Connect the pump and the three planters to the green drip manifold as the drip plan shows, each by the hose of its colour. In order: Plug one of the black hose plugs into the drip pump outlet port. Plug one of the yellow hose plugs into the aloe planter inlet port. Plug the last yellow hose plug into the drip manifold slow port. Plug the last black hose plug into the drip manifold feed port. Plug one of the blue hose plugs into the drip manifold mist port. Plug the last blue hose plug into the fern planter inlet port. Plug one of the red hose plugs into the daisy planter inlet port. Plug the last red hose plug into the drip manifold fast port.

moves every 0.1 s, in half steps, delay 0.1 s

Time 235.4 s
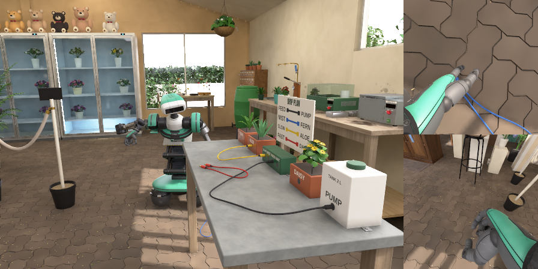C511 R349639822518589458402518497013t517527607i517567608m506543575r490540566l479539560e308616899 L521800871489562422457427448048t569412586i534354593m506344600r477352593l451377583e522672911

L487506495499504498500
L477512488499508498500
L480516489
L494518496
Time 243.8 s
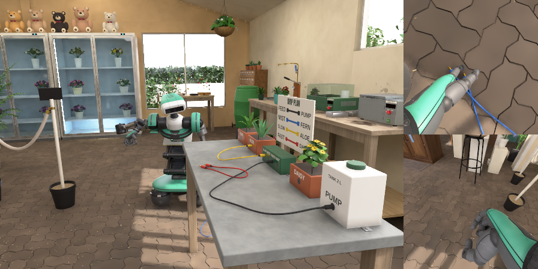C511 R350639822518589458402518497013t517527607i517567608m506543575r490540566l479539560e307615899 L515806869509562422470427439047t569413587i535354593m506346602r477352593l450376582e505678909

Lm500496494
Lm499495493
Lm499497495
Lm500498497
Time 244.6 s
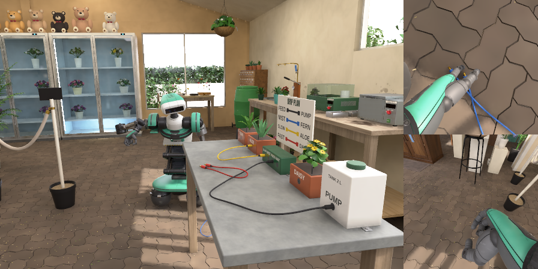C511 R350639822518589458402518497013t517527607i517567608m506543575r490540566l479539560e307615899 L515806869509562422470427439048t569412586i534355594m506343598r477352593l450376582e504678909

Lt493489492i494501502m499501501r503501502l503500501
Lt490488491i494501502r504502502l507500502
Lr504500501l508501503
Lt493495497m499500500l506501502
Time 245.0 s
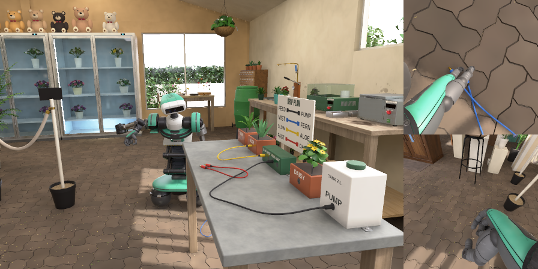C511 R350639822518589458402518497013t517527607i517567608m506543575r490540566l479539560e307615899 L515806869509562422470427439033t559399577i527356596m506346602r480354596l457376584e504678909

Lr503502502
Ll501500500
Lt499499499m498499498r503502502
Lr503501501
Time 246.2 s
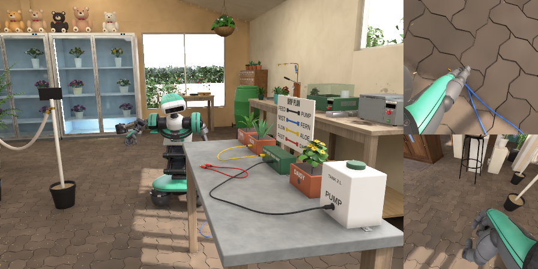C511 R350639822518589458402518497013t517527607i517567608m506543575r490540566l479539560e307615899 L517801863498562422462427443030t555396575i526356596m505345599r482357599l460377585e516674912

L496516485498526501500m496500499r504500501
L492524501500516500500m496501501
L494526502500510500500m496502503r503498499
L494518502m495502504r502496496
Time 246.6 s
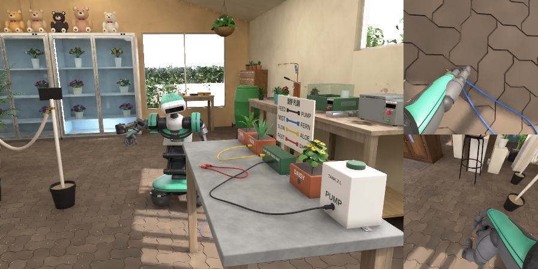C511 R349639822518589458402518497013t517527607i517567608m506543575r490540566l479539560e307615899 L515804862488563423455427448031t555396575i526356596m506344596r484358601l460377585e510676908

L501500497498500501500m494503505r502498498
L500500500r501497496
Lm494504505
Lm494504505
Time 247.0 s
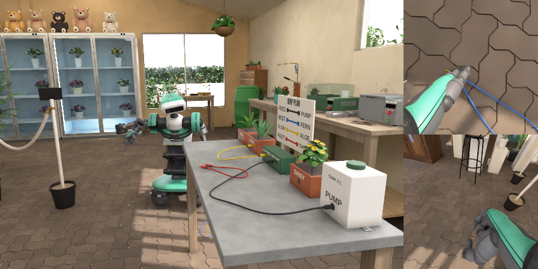C511 R349639822518589458402518497013t517527607i517567608m506543575r490540566l479539560e307615899 L516805862488565425455429446031t555396575i526356596m506345599r484360603l460377585e510676907

Lm493504505r500494494
L498494496r500493493
L502492499491492504500m493503504
L503490501m493503504r501493492
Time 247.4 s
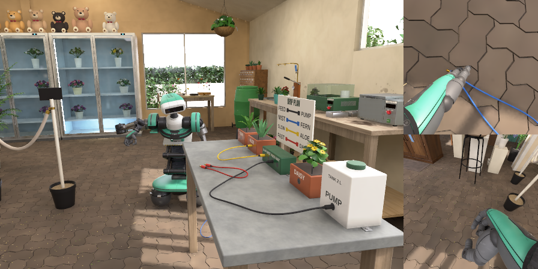C511 R349639822518589458402518497013t517527607i517567608m506543575r490540566l479539560e307615899 L515805861487565426453430447031t555396575i526356596m505345599r482358602l460377585e510676906

L500488500m493504505r501493491
L498488496m493505505r502493491
Lm494504504r504495493
Lr505495493
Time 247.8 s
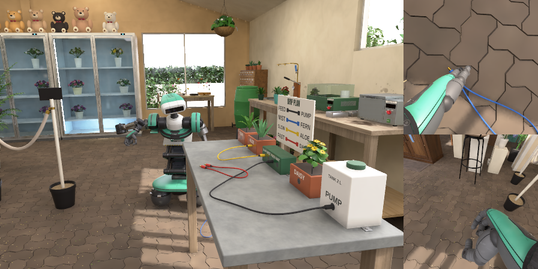C511 R350639822518589458402518497013t517527607i517567608m506543575r490540566l479539560e308615899 L515803861488563423455427448029t555396575i526356596m503349604r479352593l460377585e512676908

Lr506497495
Lm495500499
L500498500m496499499r506498497
Lm496498498r507498497
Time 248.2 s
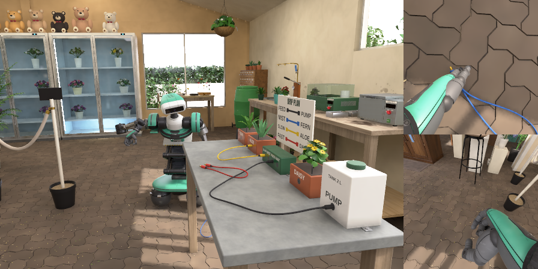C511 R350639822518589458402518497013t517527607i517567608m506543575r490540566l479539560e307615899 L515803861488562423455427449028t555396575i526356596m503349605r480351592l460377585e512676909

Lm496498498r507499497
Lr507500498
Lr507500498
Lm495499498r507500499
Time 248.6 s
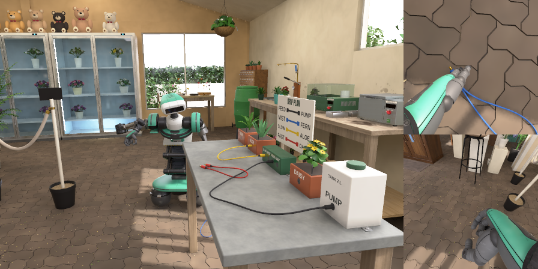C511 R350639822518589458402518497013t517527607i517567608m506543575r490540566l479539560e307615899 L515803861488562423455427449029t555396575i526356596m505348604r481351593l460377585e513676909

Lr507501499
Lm494498497r507500498
Lm494497496r507500498
Lm494497496r507499496
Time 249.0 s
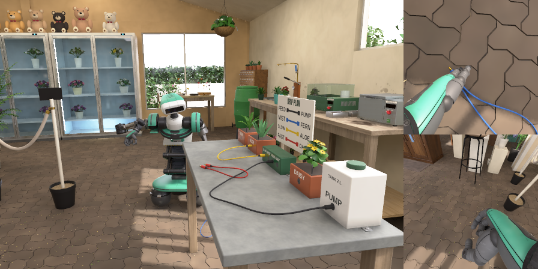C511 R350639822518589458402518497013t517527607i517567608m506543575r490540566l479539560e307615899 L515803861488562423455427449029t555396575i526356596m505348603r481352594l460377585e513676909

hold
Lr507499495
Lm493499498r508503501
Lm493499499r507502502
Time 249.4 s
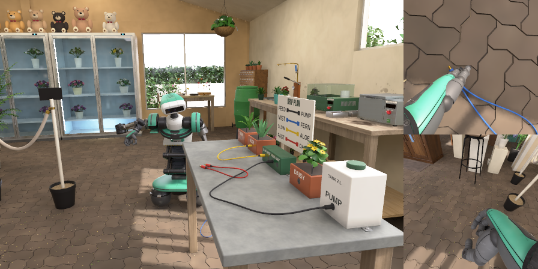C511 R350639822518589458402518497013t517527607i517567608m506543575r490540566l479539560e307615899 L515803861488562423455427449030t555396575i526356596m505347601r482352589l460377585e513676909

Lm493500500r507502504
Lr507502504
Lm493499499r507503504
Lr507503504
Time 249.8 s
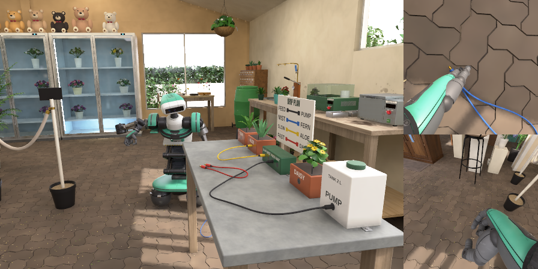C511 R350639822518589458402518497013t517527607i517567608m506543575r490540566l479539560e307615899 L515803861488562423455427449030t555396575i526356596m505347602r482352591l460377585e513676909

Lr507503505
Lm492499498
Lm492500499r507503505
Lm492499498r508505506
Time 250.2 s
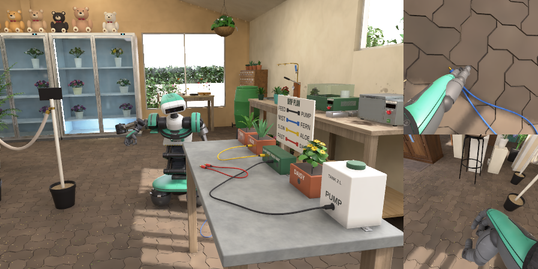C511 R350639822518589458402518497013t517527607i517567608m506543575r490540566l479539560e307615899 L515803861488562423455427449029t555396575i526356596m505348603r482352594l460377585e513676909

Lm492498496r508504505
Lr508503503
Lm491497496r508503503
Lm491499498
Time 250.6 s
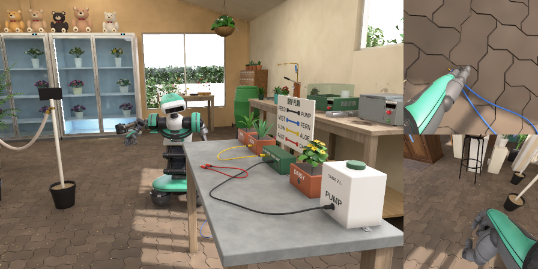C511 R350639822518589458402518497013t517527607i517567608m506543575r490540566l479539560e307615899 L515803861488562423455427449030t555396575i526356596m505347602r481354596l460377585e513676909

Lm491499498r508503504
Lm491498498r509503504
Lm491499499
Lm490501500
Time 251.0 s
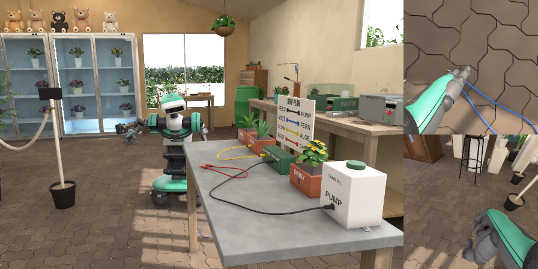C511 R350639822518589458402518497013t517527607i517567608m506543575r490540566l479539560e307615899 L515803861488562423455427449031t555396575i526356596m505343598r482358600l460377585e513676909

Lm491502502r508499499
Lm491504503r508499499
Lm490500499r508499498
Lm490501499
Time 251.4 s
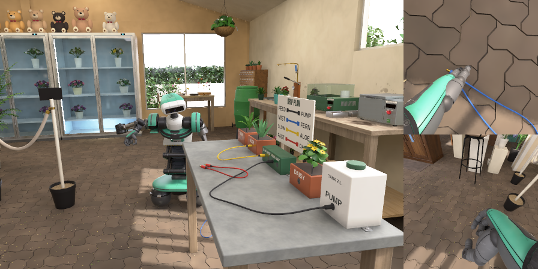C511 R350639822518589458402518497013t517527607i517567608m506543575r490540566l479539560e307615899 L515803861488562423455427449030t555396575i526356596m505346601r482359601l460377585e513676909

Lr508498497
Lr509497497
Lm490501500
Lm490500499r509497497
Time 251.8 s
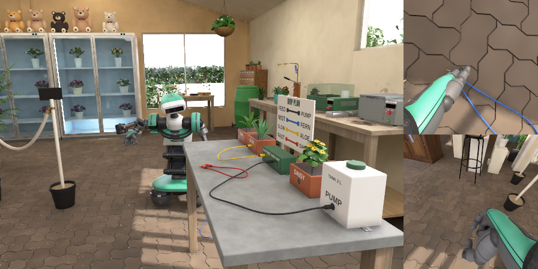C511 R350639822518589458402518497013t517527607i517567608m506543575r490540566l479539560e307615899 L515803861487562423455427449031t555396575i526356596m505345599r482357599l460377585e513676909

Lr509497496
hold
Lm490502502r509497496
Lm490503503r509498497
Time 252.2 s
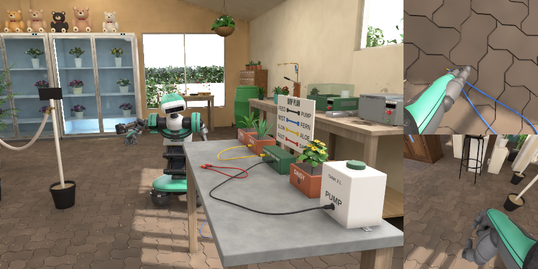C511 R350639822518589458402518497013t517527607i517567608m506543575r490540566l479539560e307615899 L515803861487562423455427449031t555396575i526356596m505343597r482355597l460377585e513676909

hold
Lm489503504
Lm489504504
Lm489506507
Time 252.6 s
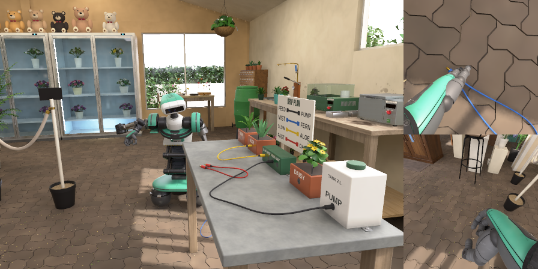C511 R350639822518589458402518497013t517527607i517567608m506543575r490540566l479539560e307615899 L515803861488562423455427449031t555396575i526356596m505345600r482355597l460377585e513676909

Lm489506506
Lr510499498
hold
Lm489503502r510499499
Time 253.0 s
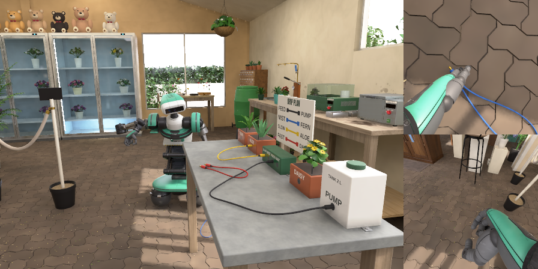C511 R350639822518589458402518497013t517527607i517567608m506543575r490540566l479539560e307615899 L515803861488562423455427449029t555396575i526356596m505348604r482356597l460377585e513676909

Lr510499500
Lr510499499
Lm489502501r510498497
Lr510498497
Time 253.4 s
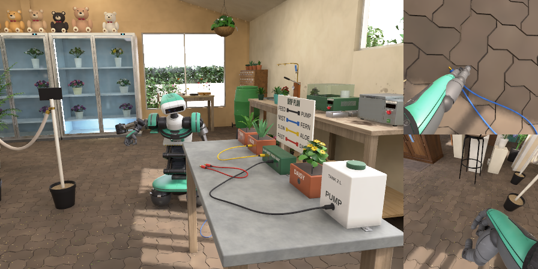C511 R350639822518589458402518497013t517527607i517567608m506543575r490540566l479539560e307615899 L515803861488562423455427449029t555396575i526356596m505348604r482357600l460377585e513676909

Lm489501500
hold
Lm489501500r510497495
hold
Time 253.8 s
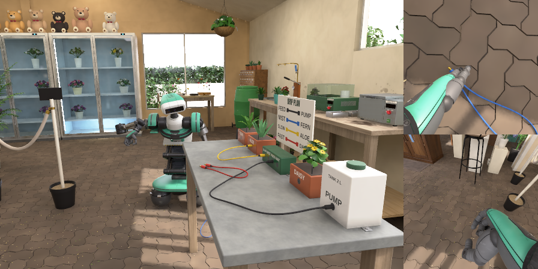C511 R350639822518589458402518497013t517527607i517567608m506543575r490540566l479539560e307615899 L515803861488562423455427449029t555396575i526356596m505347603r482356599l460377585e513676909

Lm489501500r510497495
hold
Lm488501500r510496494
hold
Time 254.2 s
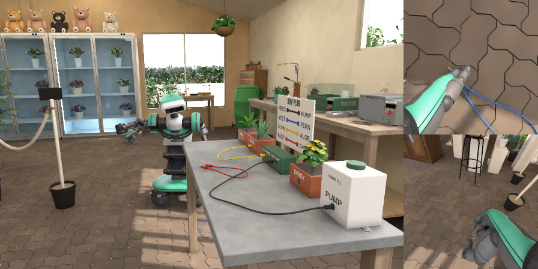C511 R350639822518589458402518497013t517527607i517567608m506543575r490540566l479539560e307615899 L515803861488562423455427449030t555396575i526356596m505347602r482356599l460377585e513676909

hold
L496494502r511497494
L493490503498502501500r511497493
L488490503
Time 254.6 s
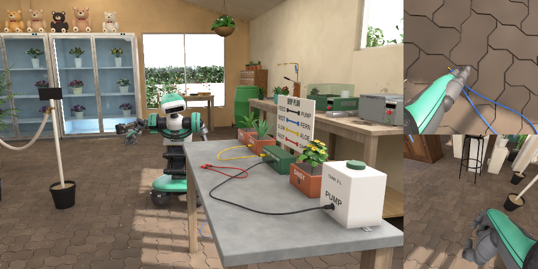C511 R350639822518589458402518497013t517527607i517567608m506543575r490540566l479539560e307615899 L515802862487562422455427449030t555396575i526356596m505346601r482354597l460377585e514675910

L487496499r511497492
L488506497r511496492
L495512498m488502501r511500498
L500514500r510501501
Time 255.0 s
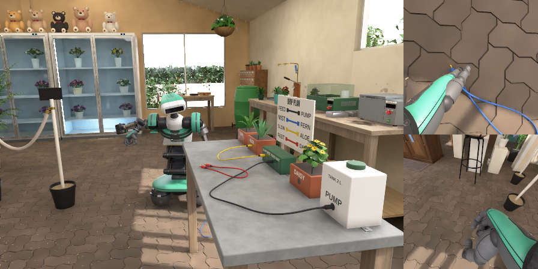C511 R349639822518589458402518497013t517527607i517567608m506543575r490540566l479539560e307615899 L513803861487562422455427449028t555396575i526356596m504349605r484350588l460377585e512676909

L499514503r509503505
L500514500r508504506
L499510498r507504507
L496506502m493497495r506505507
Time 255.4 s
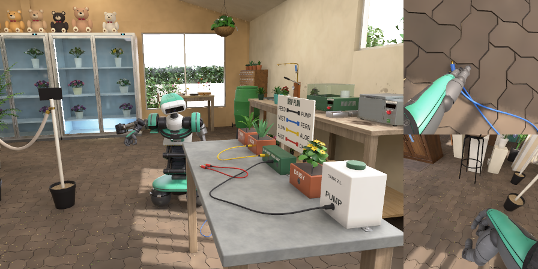C511 R349639822518589458402518497013t517527607i517567608m506543575r490540566l479539560e308615899 L513806861487563423454428449027t555396575i526356596m501351607r491350588l460377585e506677906

Lm493496494r504506508
Lm492495494r496507509
Lm491494492r493507510
Lm491493491r491506510
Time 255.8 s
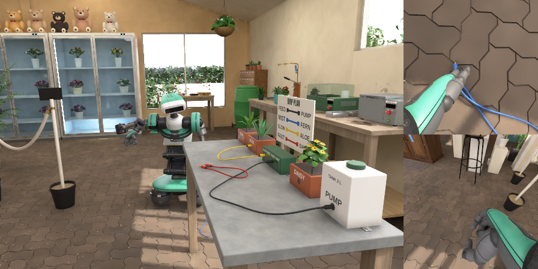C511 R349639822518589458402518497013t517527607i517567608m506543575r490540566l479539560e308615899 L514807862488564425452429447026t555396575i526356596m504355609r495351591l460377585e503678904

L489494500m491492490r490508511
Lm491489488r488507510
Lm491488487r487506509
Lm492488486r486507509
